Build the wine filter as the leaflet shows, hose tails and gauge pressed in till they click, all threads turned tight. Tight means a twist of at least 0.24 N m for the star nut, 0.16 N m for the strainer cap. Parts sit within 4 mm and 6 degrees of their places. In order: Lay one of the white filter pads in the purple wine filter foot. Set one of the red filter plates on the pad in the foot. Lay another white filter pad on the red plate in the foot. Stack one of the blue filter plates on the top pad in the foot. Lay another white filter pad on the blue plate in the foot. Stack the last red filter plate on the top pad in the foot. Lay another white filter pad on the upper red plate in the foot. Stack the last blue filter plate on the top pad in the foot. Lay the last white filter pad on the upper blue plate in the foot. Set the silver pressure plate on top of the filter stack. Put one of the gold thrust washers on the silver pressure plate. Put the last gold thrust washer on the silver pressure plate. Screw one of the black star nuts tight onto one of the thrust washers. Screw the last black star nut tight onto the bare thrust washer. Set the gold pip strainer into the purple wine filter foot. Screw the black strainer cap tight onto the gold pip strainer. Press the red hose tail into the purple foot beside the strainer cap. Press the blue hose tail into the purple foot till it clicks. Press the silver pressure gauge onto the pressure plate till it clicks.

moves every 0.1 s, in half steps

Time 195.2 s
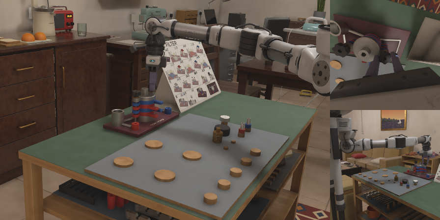C518 R495596606500600500515500599032e575542562

R501500502500562500500
R501500502500550500500
R501500502500536500500
R501500502500524500500
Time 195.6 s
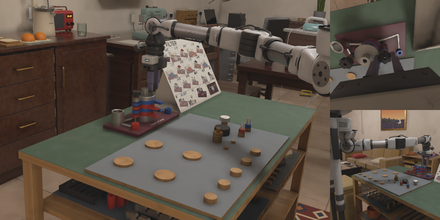C518 R495596605500600500547500588032e575542562

R501500502500522500500
R501500502500522500500
R501500502500522500500
R501500502500520500500
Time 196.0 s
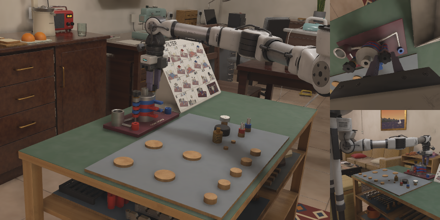C518 R495596605500600500559500581032e575542562

R501500502500520500500
R501500502500522500500
R501500502500522500500
R501500502500522500500
